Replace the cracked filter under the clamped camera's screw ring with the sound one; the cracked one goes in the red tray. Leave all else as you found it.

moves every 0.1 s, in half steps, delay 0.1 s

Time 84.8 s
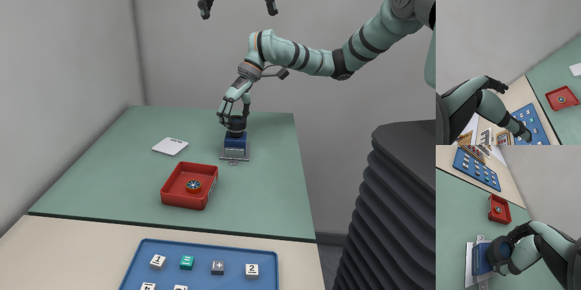C530 R511588437501600500409501459046t511509604i518568605m503567605e594565480 L507514372500600500599500513081t513510603i518411604m503410605e551472303

R502498497501608503500t505525495i499484497e495556431
R502496497501586503500t505527495m501490498
R503496495500556500500t503527495i500483497
R501496494500540500500m501491498
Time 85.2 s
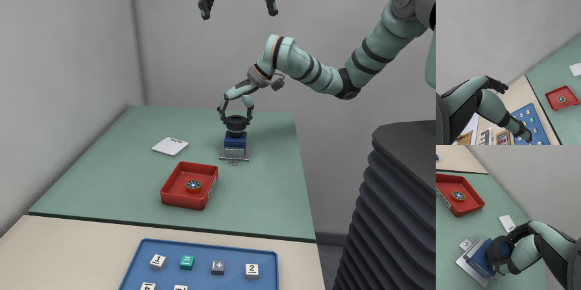C530 R511588437500600500402500522045t512509604i518568605m503566605e592575467 L507514372500600500599500513081t513510603i518411604m503410605e551472303

R501496494502536501500
R503496495503536499500t504525495i499485497
R503496495501536498500
R501496494500534500500
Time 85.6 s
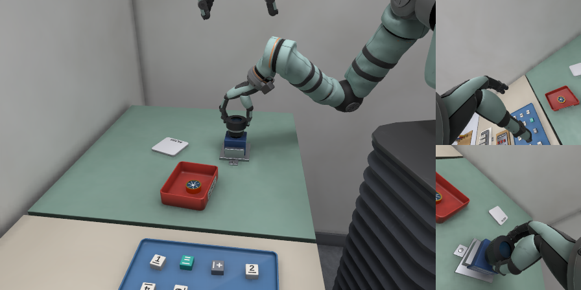C530 R511588437500600500413500549045t512509604i518567605m503566605e590580455 L507514372500600500599500513081t513510603i518411604m503410605e551472303

R501496494502534501500t503524496i499485498m500492498
R501496494502536501500e485512444
R501496494501536498500
R500496496501536498500
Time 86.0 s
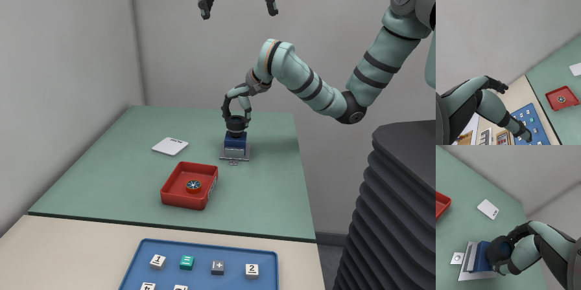C530 R511588437500600500429500571045t512509604i517568605m503566605e588583442 L507514372500600500599500513081t513510603i518411604m503410605e551472303

R500496496502536501500
R500496496502546501500
R500498496500556500500e473496421
R501498494501540498500
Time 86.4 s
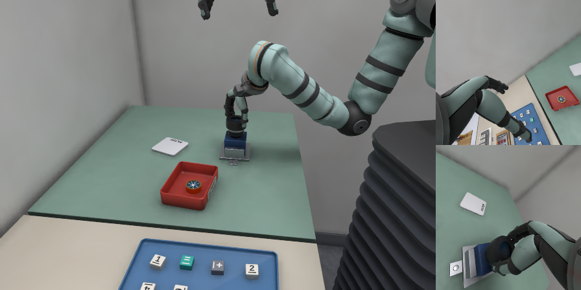C530 R511588437500600499459501591045t512509604i517567605m503566605e584584427 L508514372500600500599500513081t513510603i518411604m503410605e551472303

hold
hold
hold
Rt502521497i500487498m501493499
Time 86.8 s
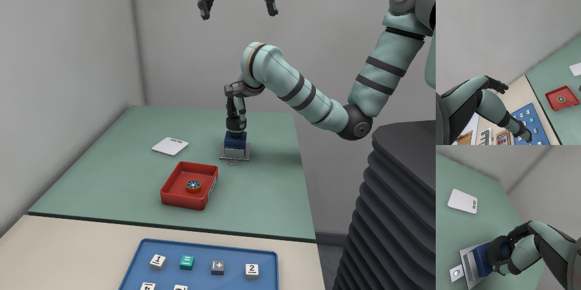C530 R512588437501600500465500594045t512509604i517568605m503566605e583583424 L507514372500600500599500513081t513510603i518411604m503410605e551472303

R500496496500496500500t501509500i500494500m501497500
Rt500499500i500501500m500501500
R500498496500492500500t500499500
R500498496500476500500t500498500i500501500m500501500
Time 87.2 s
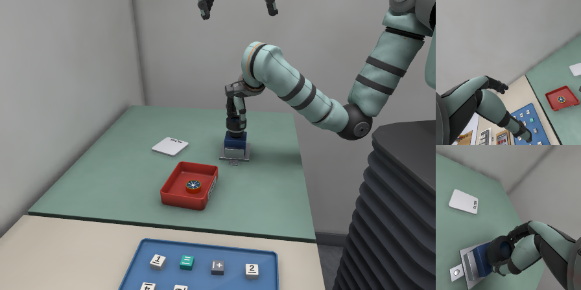C530 R511588437501600500462500592049t512507605i518570606m502568605e583584425 L507514372500600500599500513081t513510603i518411604m503410605e551472303

R501496498500456500500t500498500i500502500m500502500
R501496498500430500500t500496500i500504500m500504500e523496611
R501496498499410502500t501493500i500509500m501510500
R501496498499398502500t501495500i500506500
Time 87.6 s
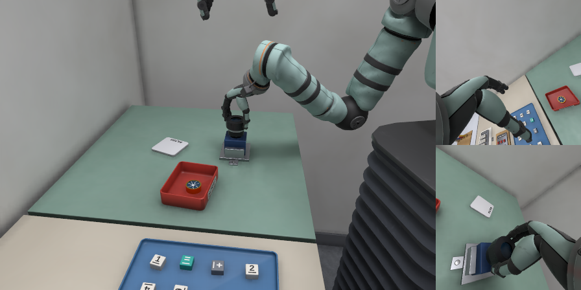C530 R511589437500600501422500563058t512503605i518574606m502573606e588582448 L507514372500600500599500513081t513510603i518411604m503410605e551472303

R503496499498390499500m501505500
R504496497498388499500
R502494497498390499500
R502494497498390499500e502436574
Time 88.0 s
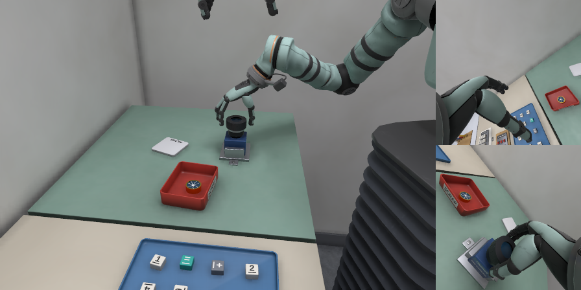C530 R511589436501600501401501484065t513501605i518578606m503578606e593567478 L507514373500600500599500513081t513510603i518411604m503410605e551472303

R501494498497390501500
R500496500497390501500e471456532
R500494500497390501500
R501494498497390501500e436472499
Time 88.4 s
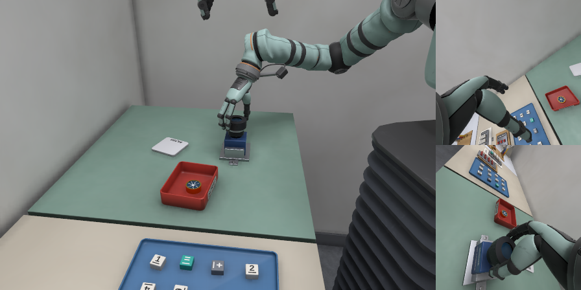C530 R512589436500600501446501416065t513501605i518578606m503578606e587557486 L507514372500600500599500513081t513510603i518411604m503410605e551472303

R501496498498390499500
R502494497500390500500
R501494498500390500500e414472470
R501494498500390500500
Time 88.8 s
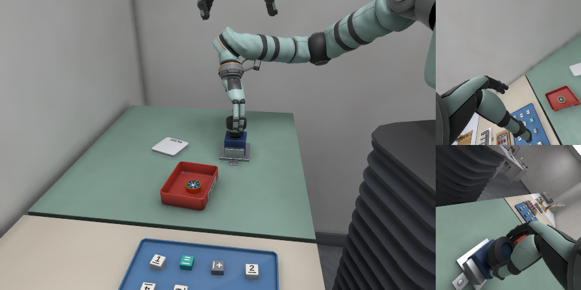C530 R512589436500600500527500404065t513501605i518578606m503578606e571551482 L507514372500600500599500513081t513510603i518411604m503410605e551472303

R501494498500390500500
R501494498500390500500
R501494498502392501500e428442469
R501496498502410501500e441436479
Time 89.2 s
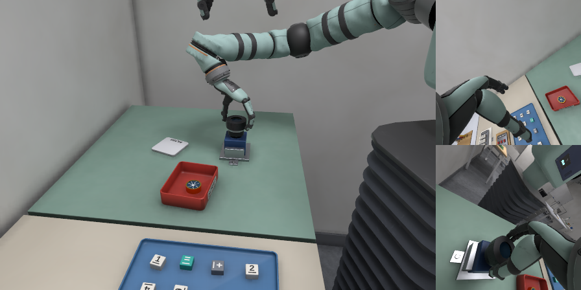C530 R512589436499600499590500457065t513501605i518578606m503578606e554541475 L507514372500600500599500513081t513510603i518411604m503410605e551472303

R502496501501434498500e460450482
R503494502500464500500
R503496499502488501500
hold
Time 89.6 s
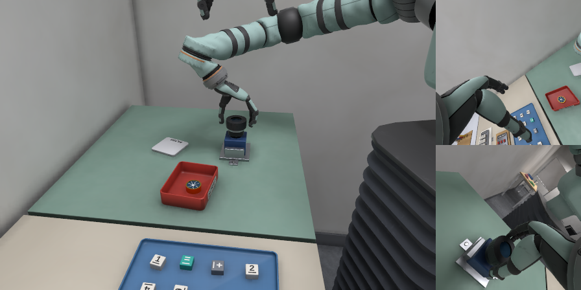C530 R512588437500600500599500487065t513501605i518578606m503578606e549534473 L507514372500600500599500513081t513510603i518411604m503410605e551472303

hold
hold
R504496497e502512497
Re504524493
